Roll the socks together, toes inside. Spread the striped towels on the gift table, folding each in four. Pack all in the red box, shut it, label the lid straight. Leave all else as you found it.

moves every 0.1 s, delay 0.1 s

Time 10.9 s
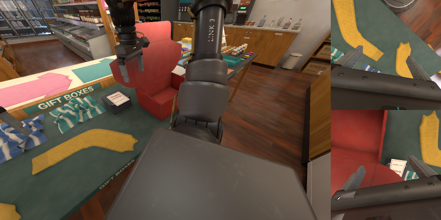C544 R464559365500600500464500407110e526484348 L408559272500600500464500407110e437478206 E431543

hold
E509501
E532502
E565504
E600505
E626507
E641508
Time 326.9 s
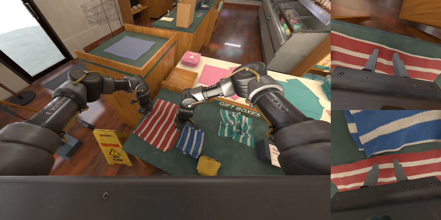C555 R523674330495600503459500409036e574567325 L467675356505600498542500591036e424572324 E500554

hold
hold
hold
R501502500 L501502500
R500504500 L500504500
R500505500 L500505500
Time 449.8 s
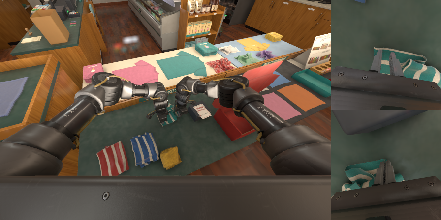C555 R525678359500600500534500406002e565579323 L492676344501600500466500594026e443576324 E500554

L499499504500500501500
hold
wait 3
L500501501
hold
hold
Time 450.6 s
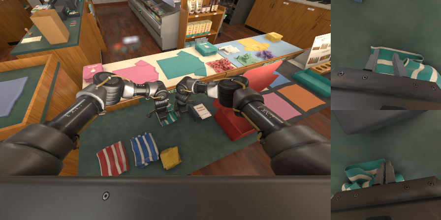C555 R525678359500600500534500406002e565579323 L492676346500600500466500594034e444576324 E500554

hold
L501501497
L502502494
L503502493
L503502494
L502501496
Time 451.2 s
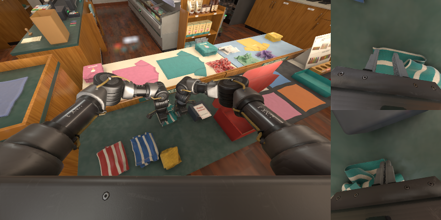C555 R525678359500600500534500406002e565579323 L492676345500600500466500594034e444576323 E500554

hold
hold
hold
L500502500
L500505500
L500506500
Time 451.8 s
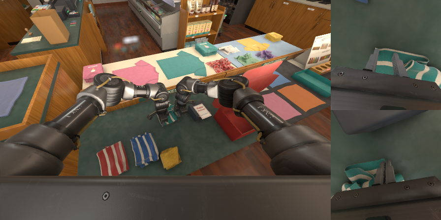C555 R525678359500600500534500406002e565579323 L493677343500600500466500594034e444577323 E500554

L500506500
hold
hold
hold
L500502500500500500496
hold
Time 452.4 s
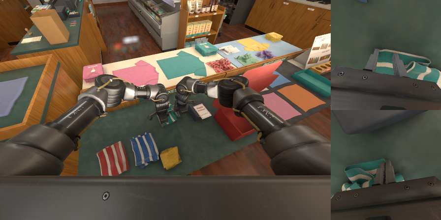C555 R525678359500600500534500406002e565579323 L493678343500600500466500594034e445578323 E500554

hold
L500502500500500500496
hold
L500502500500500500496
hold
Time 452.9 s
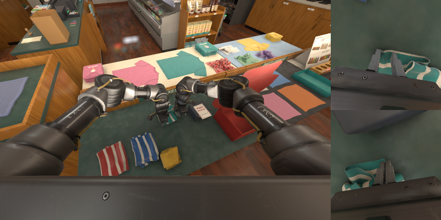C555 R525678359500600500534500406002e565579323 L493678343500600501466500594023e445578323 E500554

L499502500499500500496
hold
L499502500500500501496
hold
L500502500500500500496
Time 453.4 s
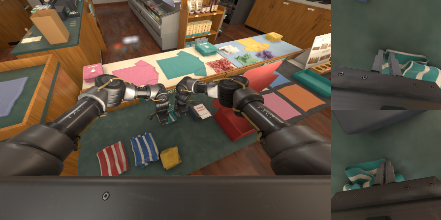C555 R525678359500600500534500406002e565579323 L493678343500600500466500594015e445578323 E500554

hold
L500502500500500500497
hold
L499502500500500500497
hold
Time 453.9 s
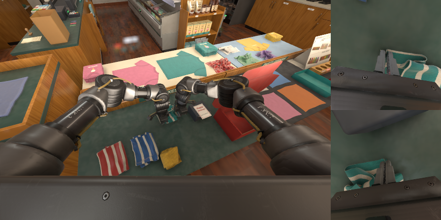C555 R525678359500600500534500406002e565579323 L493678343500600501466499594007e445578323 E500554

hold
hold
hold
L499502500499500500506
hold
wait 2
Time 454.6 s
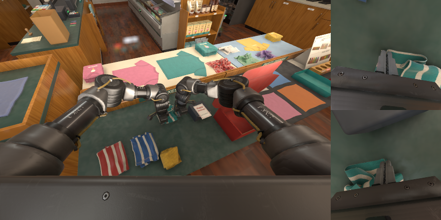C555 R525678359500600500534500406002e565579323 L493678343500600500466500594003e445578323 E500554

hold
R501491500 L498492499
R502480500 L496480499501500499500
R503466500 L494466498501500498500
R504457498 L493457496501500497500
R506452498 L491453494501500497500
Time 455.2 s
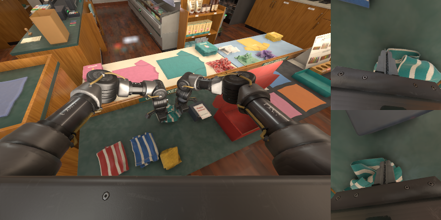C556 R526669358500600501534501406002e568575324 L491669342502600501466500594003e440574324 E500554

R507452498500500499500e516463505 L490453494502500498500
R508453498502500499500e513452505 L488453493502500499500e478462505
R510453497503500498500e512444503 L487453490502500500500e483455503
R512453495503500498500e513449499 L486452488502500501500e485453500
R513454493503500498500e512452496 L487454485502500501500e485453498
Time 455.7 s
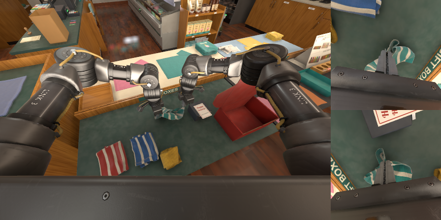C556 R529647358501600504534503406002e576553326 L487647339505600505466497594003e428555326 E500554

R513455493503500498500e514457494 L489454485502500500500e488453495
R511455492503500499500e513459492 L492455485502500500500e492451493
R510456489503500499500e513458489 L495456485502500501500e498453492
R509456486502500500500e514458487 L499456485502500501500e502456490
R511456482502500501500e518463485 L502456483502500501500e504458489
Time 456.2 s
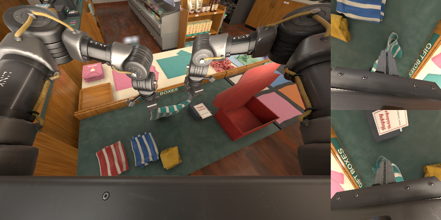C555 R535624354504599510534508406002e583531323 L482624332505599509466493594003e423532324 E500554

R511456479502500501500e519462482 L504457480502500501500e508453485
R512457476503500501500e518459479 L506458478503500502500e511453483
R512459473e518462478 L506461475e511459483
R511462470502500501500e520470478 L508465473502500501500
R511466469e520475478 L509468472
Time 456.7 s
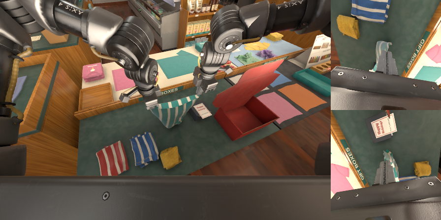C555 R541601342502599514534513407002e592512314 L484601321502599514466487593003e426510317 E500554

R512470467 L511472468
R513472465e517474475 L513475466
R511479469e512473476 L512482469
R508486477e508479481 L509488476500500500500
R504493488 L504495486
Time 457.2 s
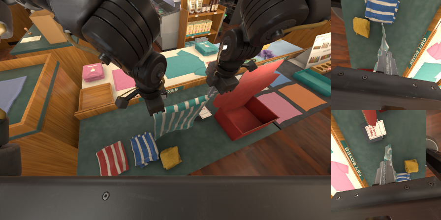C555 R547588327502599516534514407002e601499302 L489589306502599515466486593003e432498310 E500554

hold
hold
R499501501
hold
hold
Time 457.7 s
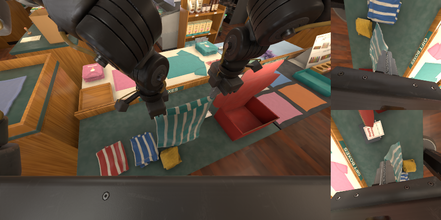C556 R548587324502599515534513407002e602496299 L490589304502599515466486593003e434496309 E500554

hold
R500500500
hold
hold
hold
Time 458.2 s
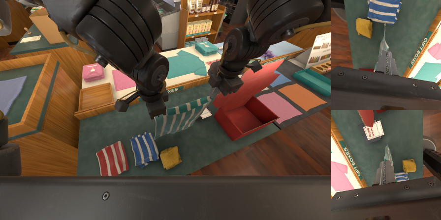C555 R548587324502599515534514407002e602496299 L490589304502599515466486593003e434496309 E500554

hold
hold
hold
hold
hold
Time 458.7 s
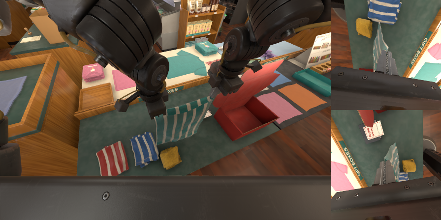C555 R548587324502599515534514407002e602496299 L490589304502599515466486593003e434496309 E500554

hold
hold
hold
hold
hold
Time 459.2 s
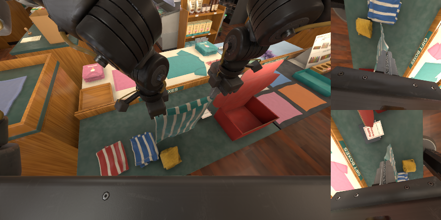C555 R548587324502599515534514407002e602496299 L490589304502599515466486593003e434496309 E500554

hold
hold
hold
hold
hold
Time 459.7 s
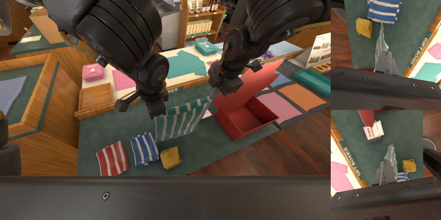C555 R548587324502599515534514407002e602496299 L490589304502599515466486593003e434496309 E500554

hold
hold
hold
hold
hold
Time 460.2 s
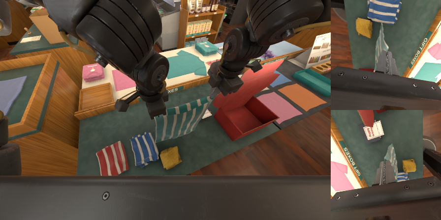C555 R548587324502599515534514407002e602496299 L490589304502599515466486593003e434496309 E500554

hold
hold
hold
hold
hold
